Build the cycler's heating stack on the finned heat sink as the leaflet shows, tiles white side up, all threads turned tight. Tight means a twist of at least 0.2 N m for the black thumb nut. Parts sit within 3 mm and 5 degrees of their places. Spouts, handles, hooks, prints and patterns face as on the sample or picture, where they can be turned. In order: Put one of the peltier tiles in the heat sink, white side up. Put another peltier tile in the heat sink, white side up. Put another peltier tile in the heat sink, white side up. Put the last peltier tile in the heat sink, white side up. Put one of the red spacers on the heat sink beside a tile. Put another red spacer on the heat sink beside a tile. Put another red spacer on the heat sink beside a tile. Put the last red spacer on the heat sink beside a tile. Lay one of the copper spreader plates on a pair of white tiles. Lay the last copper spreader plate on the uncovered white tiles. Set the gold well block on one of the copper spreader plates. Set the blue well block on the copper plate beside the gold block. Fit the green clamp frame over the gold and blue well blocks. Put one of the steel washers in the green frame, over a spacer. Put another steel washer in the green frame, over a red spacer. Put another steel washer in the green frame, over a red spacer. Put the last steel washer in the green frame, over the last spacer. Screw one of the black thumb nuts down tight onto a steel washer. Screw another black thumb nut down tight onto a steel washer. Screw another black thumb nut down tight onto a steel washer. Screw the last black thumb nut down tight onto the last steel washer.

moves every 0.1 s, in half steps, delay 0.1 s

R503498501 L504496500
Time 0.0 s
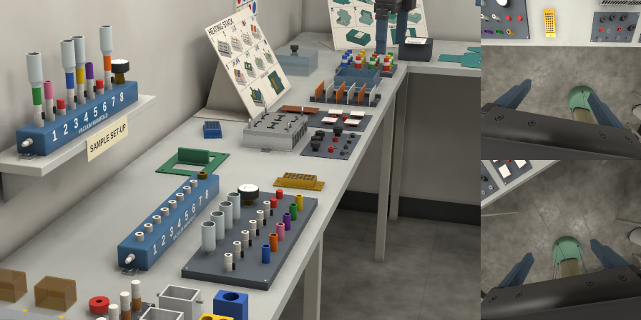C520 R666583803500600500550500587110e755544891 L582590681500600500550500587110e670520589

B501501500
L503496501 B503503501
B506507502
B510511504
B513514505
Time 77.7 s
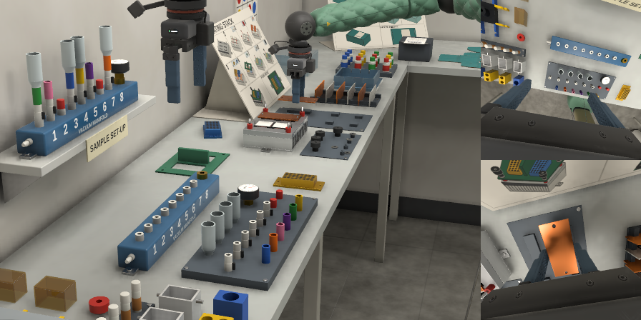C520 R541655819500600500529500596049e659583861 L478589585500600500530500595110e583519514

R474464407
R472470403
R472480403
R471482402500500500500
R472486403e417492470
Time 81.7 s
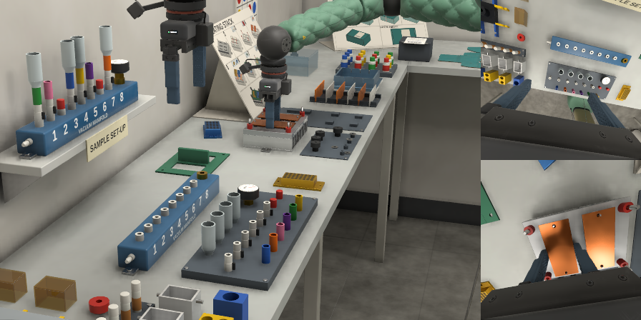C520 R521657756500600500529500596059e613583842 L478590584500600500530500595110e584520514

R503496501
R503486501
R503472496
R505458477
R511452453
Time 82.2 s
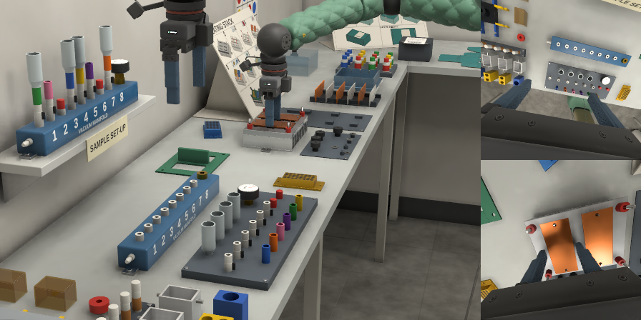C520 R521653755501600500529500596056e612581841 L478590584500600500530500595110e584520514

R516460425501500502497
R520476407e447486461
R520492403500498500500
R519500401
R519506401
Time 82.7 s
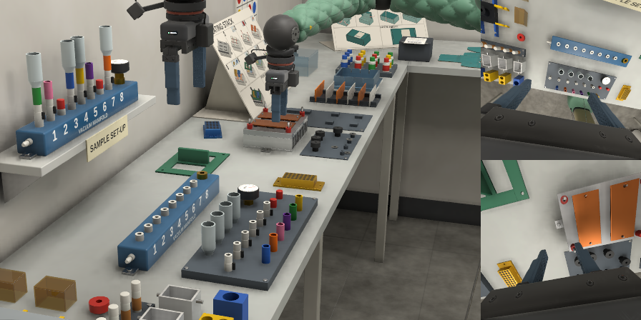C520 R525646732500600501528499596053e599578831 L478590584500600500530500595110e584520514

R520512400
R521514402498498501500e438510441
R520518400
R520522403
R519526405
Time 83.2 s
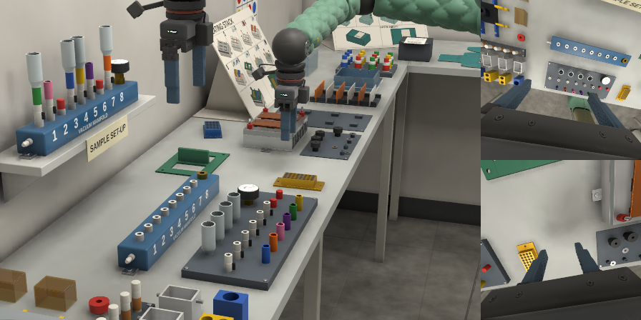C520 R530651704500600501528499596053e582580815 L478590584500600500530500595110e584520514

R517524415
R517526422499498498500
R513524440
R510522456
R507518476
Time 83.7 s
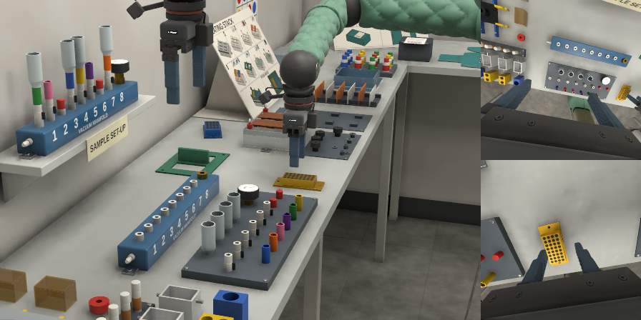C520 R533659684501600501527499596053e572586801 L478590584500600500530500595110e583519514

R505514488
hold
R503498501
hold
hold
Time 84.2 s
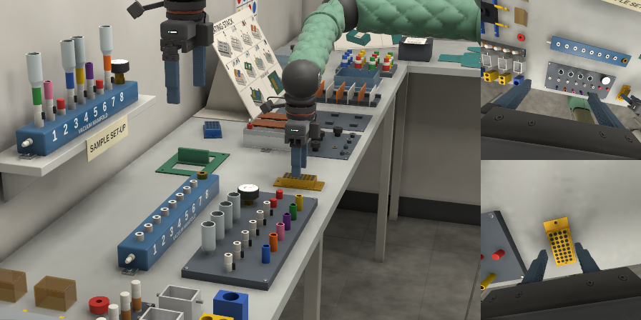C520 R534661681500600500527500596053e571587800 L478590584500600500530500595110e584519514

R504506503
R504514503
R504522503
R504524503
R503518501
R503510501e495506491
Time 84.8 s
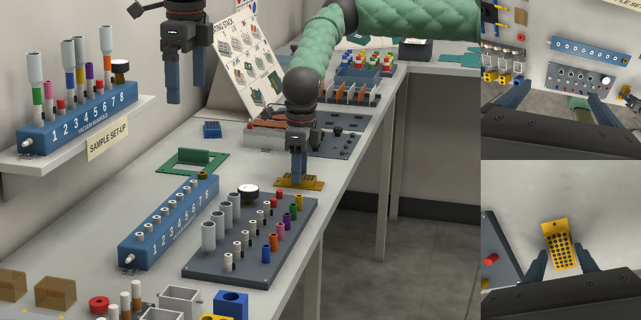C520 R534667681501600500527499596053e571591800 L478590584500600500530500595110e584519514

hold
hold
hold
R501498502498500501477
hold
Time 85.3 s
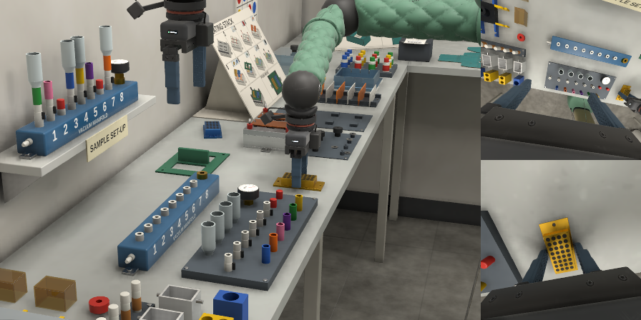C520 R534668681500600500527500596053e571590800 L478590584500600500530500595110e583519514

hold
R503496501
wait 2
R503490501
R503478501
R500458512
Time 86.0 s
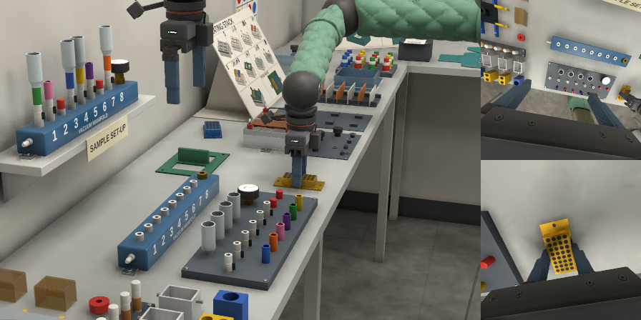C520 R534667681500600500527500596041e571589800 L478590584500600500530500595110e584519514

R498438530
R494432556
R489438576
R486448595 L504496503
R485458602
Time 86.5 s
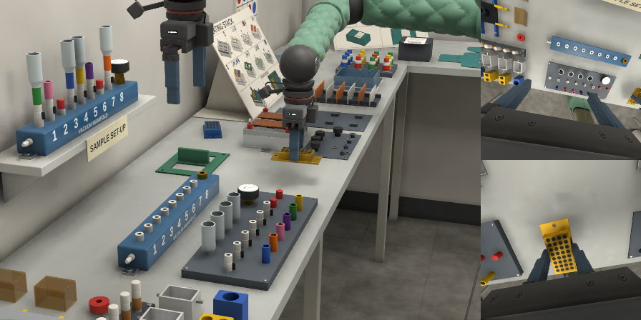C520 R532652695500600500527500596041e581581813 L478590584500600500530500595110e583519514

R484468600500502500500e548484554
R484472600 Le483500511
R484476604e554492553
R485484606502502499500e551496547
R483482603e548496542
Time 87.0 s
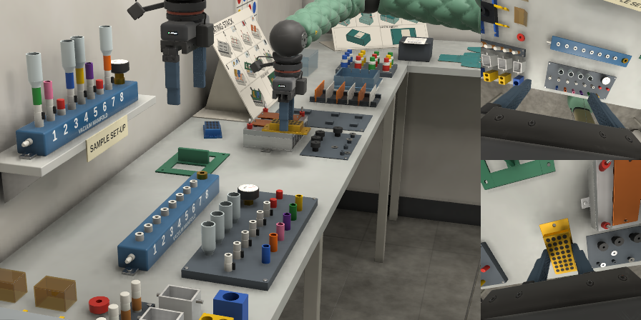C520 R527645723500600499528501596041e597577830 L478590584500600500530500595110e584519514

R485492606e550504541
R486500603501502502500e548510538
R484502595e539510529
R489514576e530514522
R493522554e515514510
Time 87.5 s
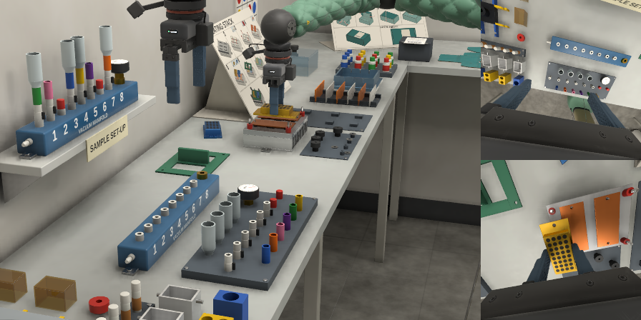C520 R522645750500600500529500596041e611578841 L478589584500600500530500595110e584520514

R496524534
R500518516
R503512505
R503502501
hold
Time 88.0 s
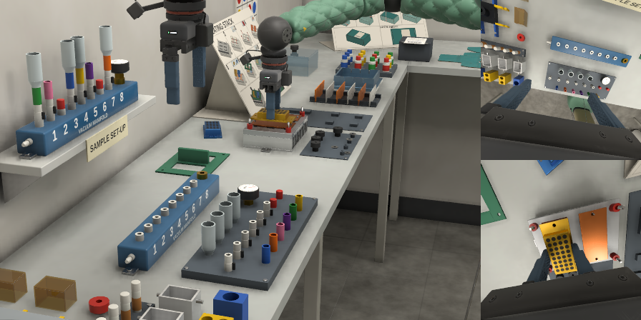C520 R521651756500600500529500596041e613580842 L478590584500600500530500595110e583520514

hold
hold
R501500502
R501506502
R501508502
R503504501
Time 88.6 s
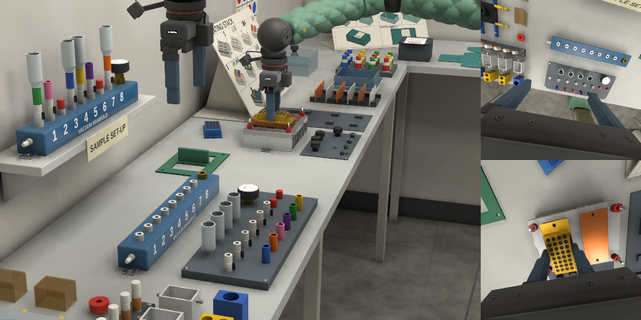C520 R521652756500600500529500596041e613581842 L478590584500600500530500595110e583520514

R503504501
R503504501
hold
hold
R503498501500502500510
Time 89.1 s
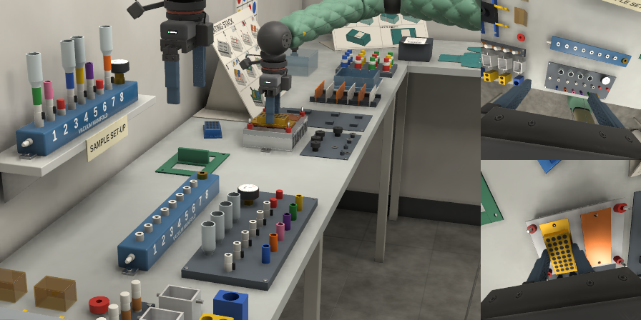C520 R521654756500600500529500596041e613582842 L478590584500600500530500595110e584520514

R503498501500502500508
hold
hold
R503496501
R503486501
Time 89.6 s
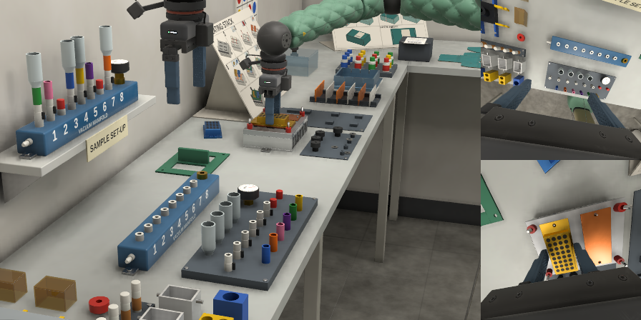C520 R521654756500600500530500595049e613582842 L478590584500600500530500595110e583520514

R501474502
R494466506500506500500
R488468511500512500505
R476476518500522500500
R467484523500530500500
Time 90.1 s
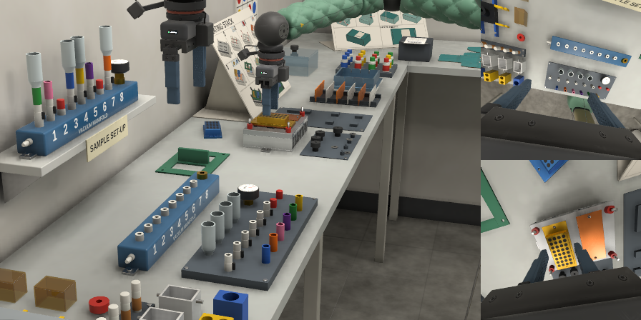C520 R518647758500600500539500592054e612579842 L478590584500600500530500595110e583520514

R462492526498534501500
R460496527498536501500e478498485
R460500527500536500500e474498482
R460500527501536502500
R460502527501536502500
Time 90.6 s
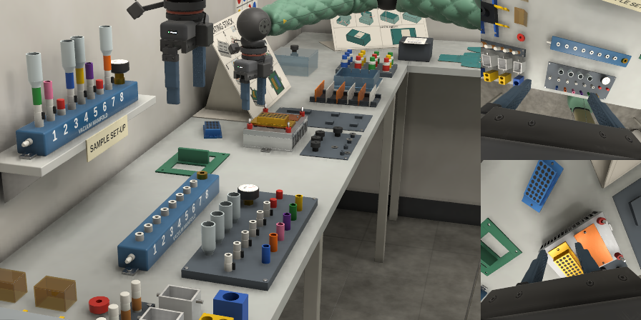C520 R506647765500600500567500574054e609578839 L478590584500600500530500595110e584520514

R460504527500536500500
R460508527500534500500
R461510528501534502500
R460512527501536502500
R462512526500536500500
